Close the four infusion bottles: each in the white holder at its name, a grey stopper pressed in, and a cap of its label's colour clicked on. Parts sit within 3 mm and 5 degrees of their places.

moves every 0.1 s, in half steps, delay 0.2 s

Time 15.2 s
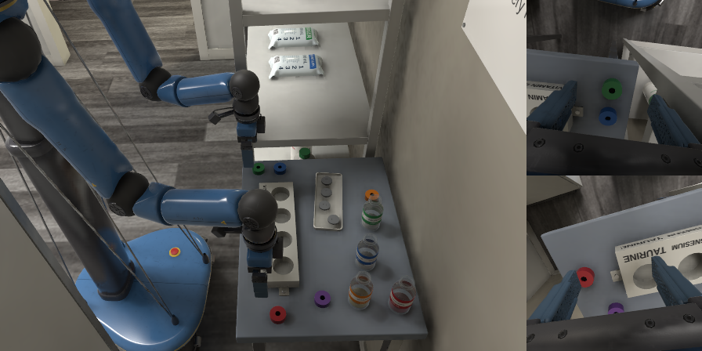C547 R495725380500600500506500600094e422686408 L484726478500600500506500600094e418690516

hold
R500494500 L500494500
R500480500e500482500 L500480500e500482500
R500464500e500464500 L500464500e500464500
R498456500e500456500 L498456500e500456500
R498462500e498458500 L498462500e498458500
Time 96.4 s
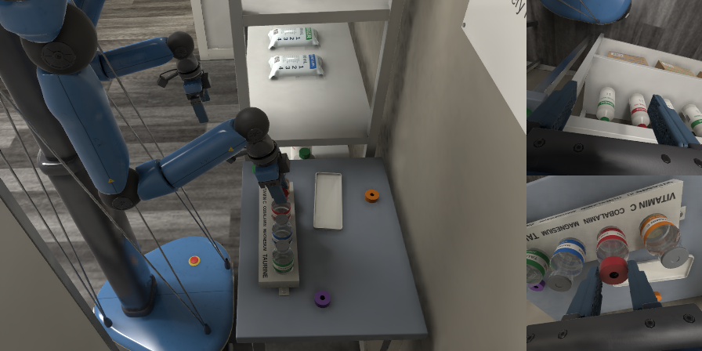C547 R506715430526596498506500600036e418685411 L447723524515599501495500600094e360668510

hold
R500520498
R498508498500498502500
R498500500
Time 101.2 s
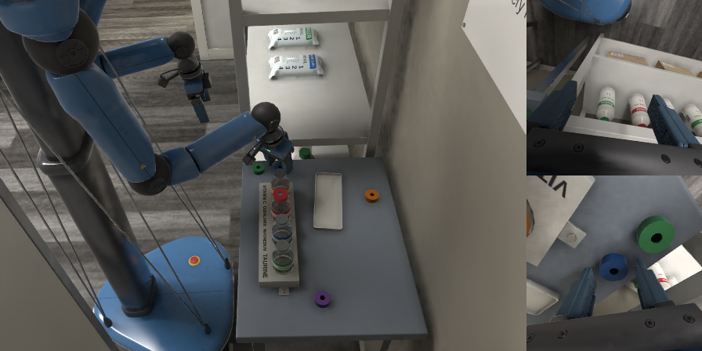C547 R506740479515597520419500559052e431684420 L448723524515599501494500600094e360668510

hold
R500498500500500500460
R500498498500500500460
R500500500500500500460
hold
R500500500500500500460
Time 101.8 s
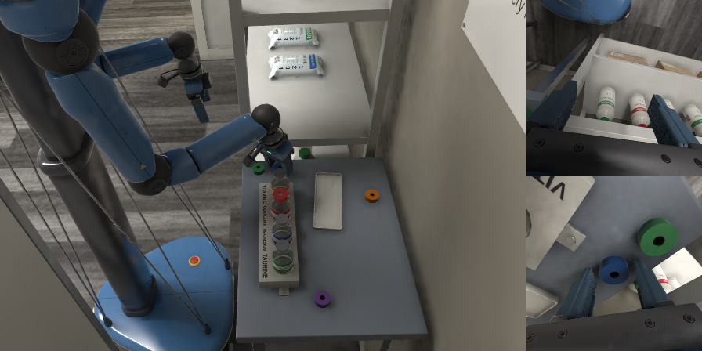C547 R506741478515597520419500559050e431684420 L448723524515599501494500600094e360668510

R500498500500500500490
R500494500500500500490
R500474500500500500490
R500448498
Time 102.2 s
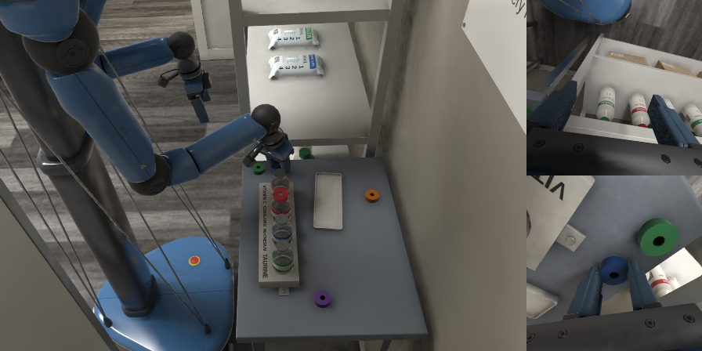C547 R506741479515597520419500559035e431684420 L448723524515599501494500600094e360668510

R499422492500502500500
R500406484500504500500
R499404468500506500500
R500412447500510500500
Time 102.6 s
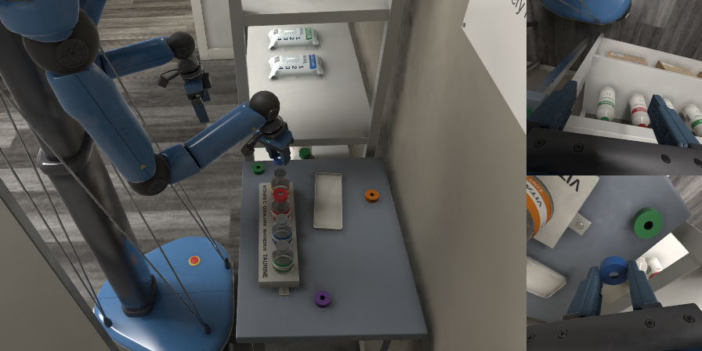C547 R506725477516597521420500560035e432684420 L448723524515599501494500600094e360668510

R499432425500516500500
R498452407498520502500
R499472397498522502500
R500484393498524500500
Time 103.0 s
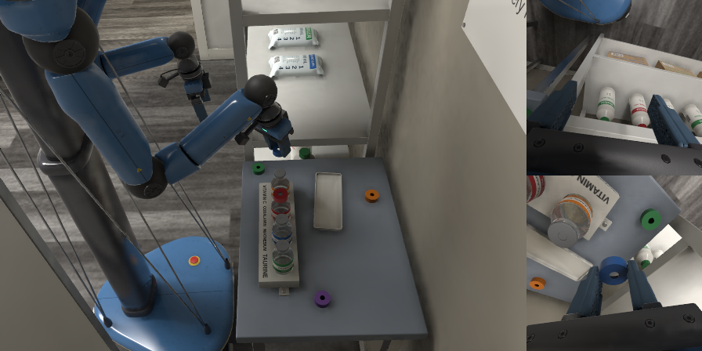C547 R505709462518597519427500569035e430684417 L448723524515599501495500600094e360668509

R500490391500524500500
R499494389500524500500
R501500389498524500500
R502506391498524500500
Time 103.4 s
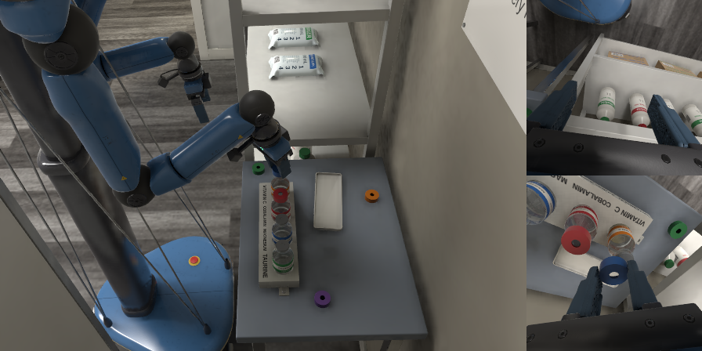C547 R505706438521596516441499580035e423685412 L448723524515599501495500600094e360668509

R503510398498522500500
R503514411498518500500
R503520437498514500500
R501524464498508500500
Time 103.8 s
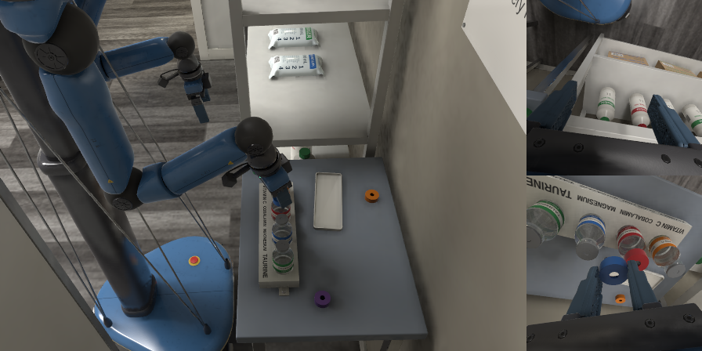C547 R506708416523597512454499589035e420685411 L448723524515599501494500600094e360668509

R500516484
hold
hold
R500506500
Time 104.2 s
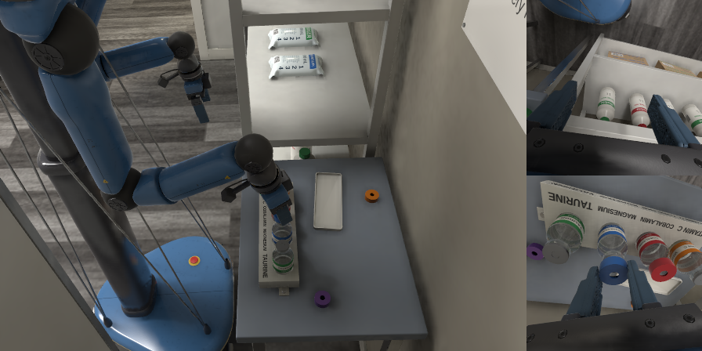C547 R506711411523597511457500590035e419685411 L448723524515599501494500600094e360668510

R500510500
R500512500
R500510500
R500508500
R500506500
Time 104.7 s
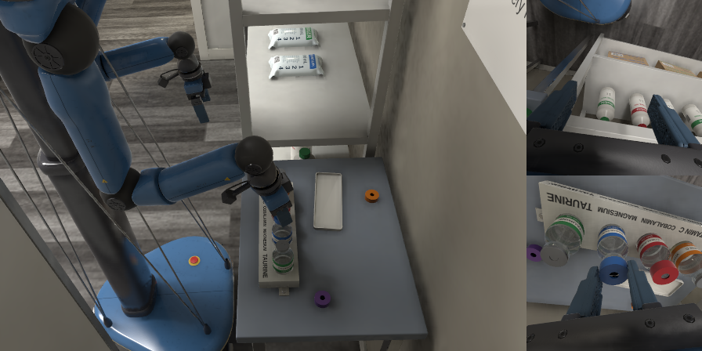C547 R506713411523597511457500590035e418685411 L448723524515599501494500600094e360668510

R500504500500502500500
hold
hold
R500494500
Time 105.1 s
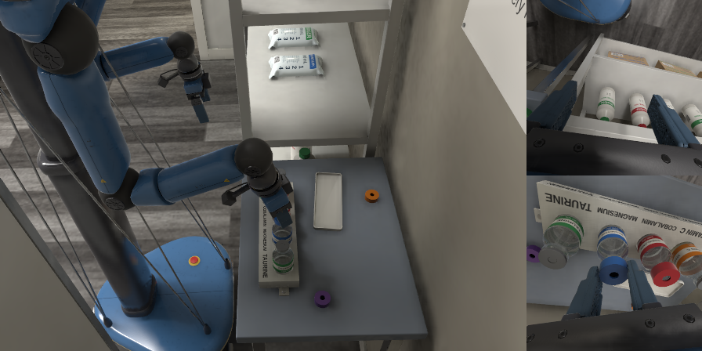C547 R506714411524597511458500591035e418685411 L448723524515599501494500600094e360668510

R500484500
R502484500
R500492500
hold
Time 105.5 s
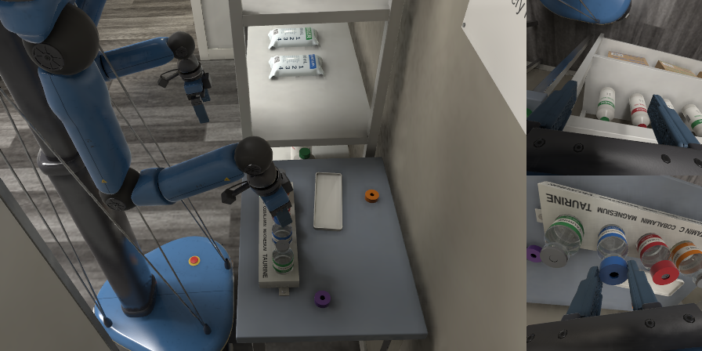C547 R506712411523597511458500591035e418685411 L448723524515599501494500600094e360668510

hold
R500504500
R500510500
R500512500
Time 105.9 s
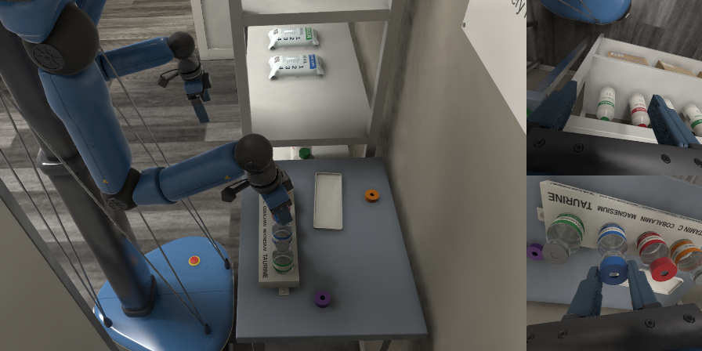C547 R506711411523597511458500591035e419685411 L448723524515599501494500600094e360668510

R500510500
R500508500
R500506500
hold
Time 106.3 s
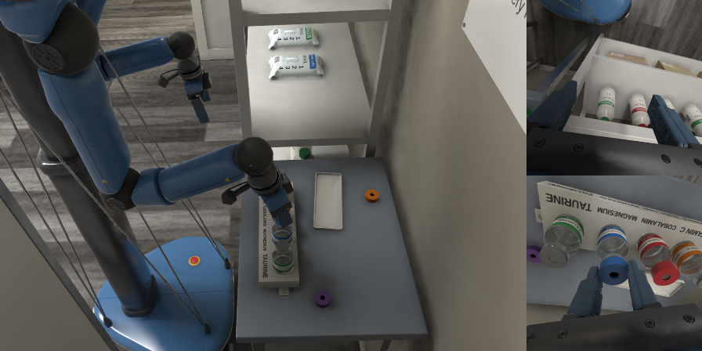C547 R506714411523597511458500591035e418685411 L448723524515599501494500600094e360668510

hold
hold
R500506500
R500512500
R500516500
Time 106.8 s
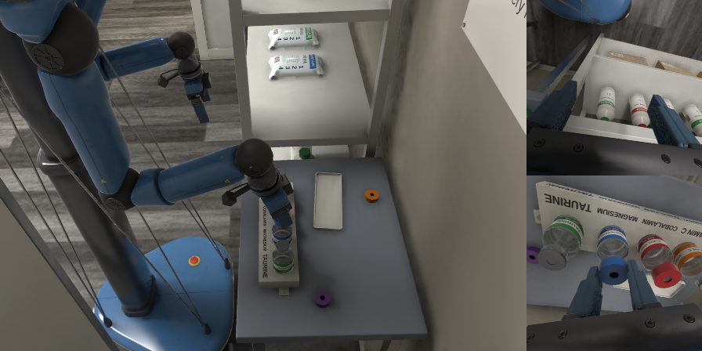C547 R506714411523597511458500591035e418685411 L448723524515599501494500600094e360668510

R500520500500500502500
R502524500
R502528500499500504500
R502530500
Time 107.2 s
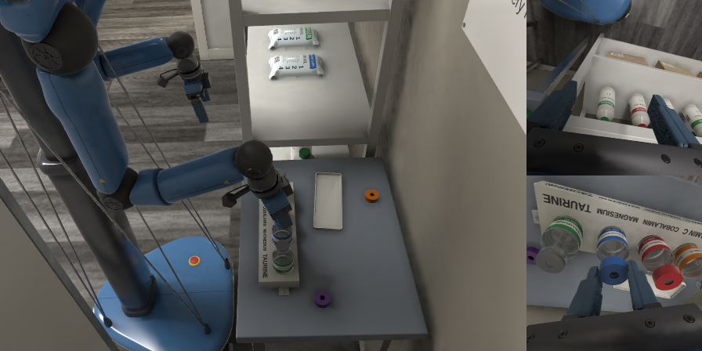C547 R506716412524597511458500591035e418685411 L447723524515599501494500600094e360668510

R500528500
R500520500501500504500
R498508498502500502500
R498500498
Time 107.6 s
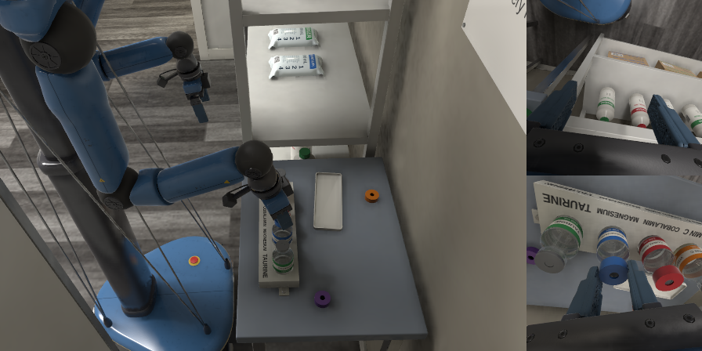C547 R506716412524597510458501591035e418685411 L447723525515599501495500600094e360668510

R500494500
R500492500
hold
R498496500
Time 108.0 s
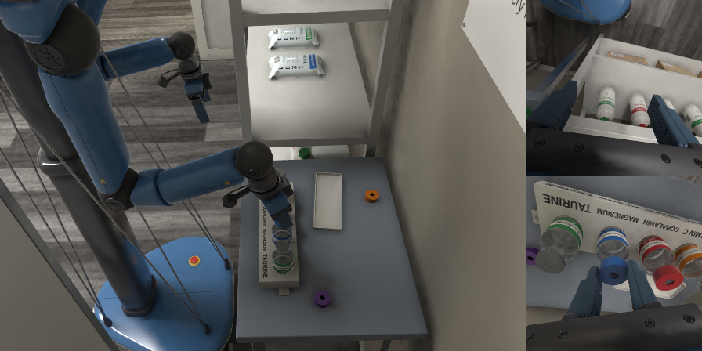C547 R507716411523597511458500591035e417685411 L448723524515599501494500600094e360668510

hold
hold
R500504500
R500508500500500500513
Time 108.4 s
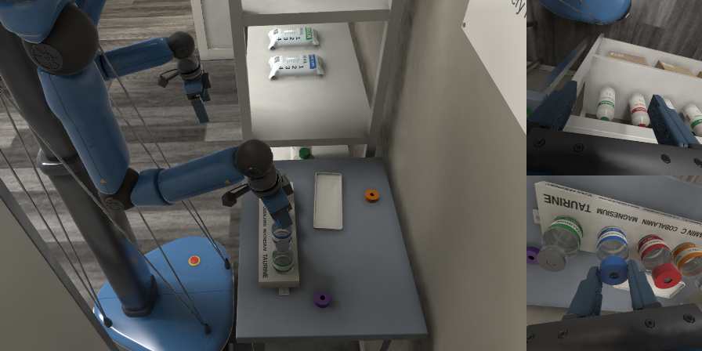C547 R506715411523597511458500591035e418685411 L448723524515599501494500600094e360668510

hold
hold
hold
hold
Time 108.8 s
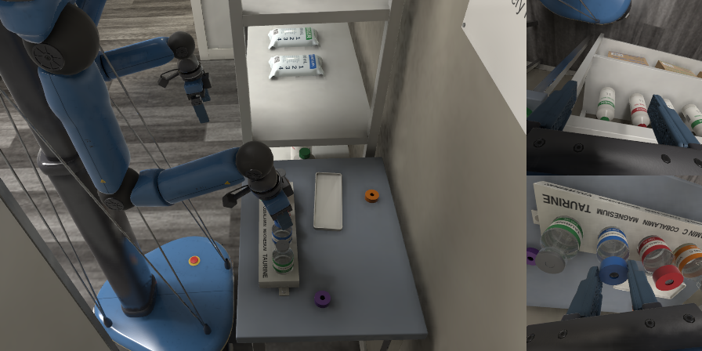C547 R506716411523597511458500591035e417685411 L448723524515599501494500600094e360668510

hold
R500498500
R505480503
R511462506
R525462516500502500500
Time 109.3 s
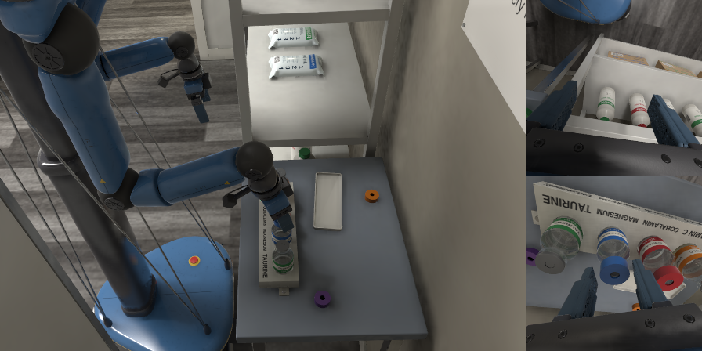C547 R506716411523597511458500591048e417685411 L448723524515599501494500600094e360668510

R540476526500504500500
R562498537500506498500
R578518547502506498500
R585530552502508498500
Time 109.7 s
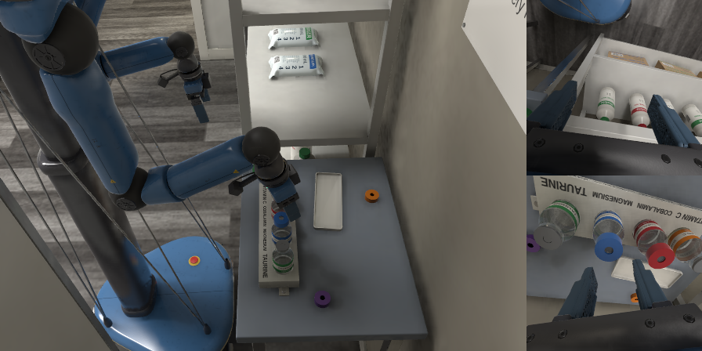C547 R512709415524597511459500591048e425685411 L448723524515599501494500600094e360668510

R585534552501508496500
R583536552501508496500
R583536552501508496500
R585536552501508496500
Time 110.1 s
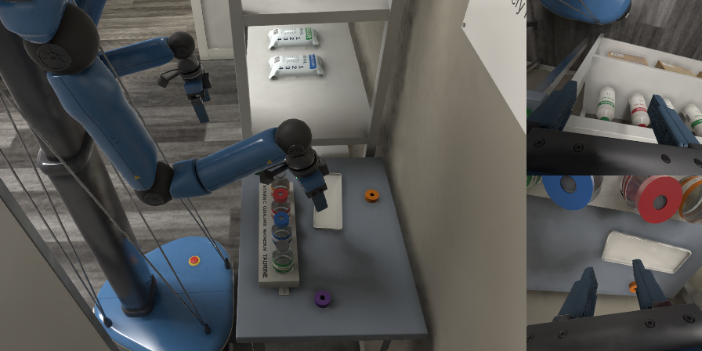C547 R529714426526596510464500593048e439683413 L448723524515599501494500600094e360668510

R585536552501508496503
R584538550501508496500
R582540550501508496500
R576538545501506496500
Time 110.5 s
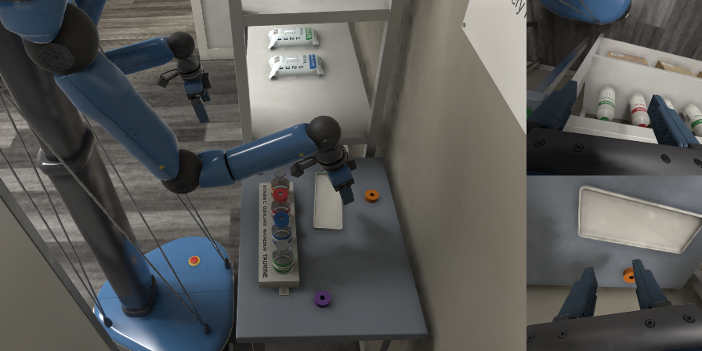C547 R548722437528596509470500595048e453678418 L448723524515599501494500600094e360668510

R566536539502506498500
R549532527500504498500
R529524518500502498500
R511514508
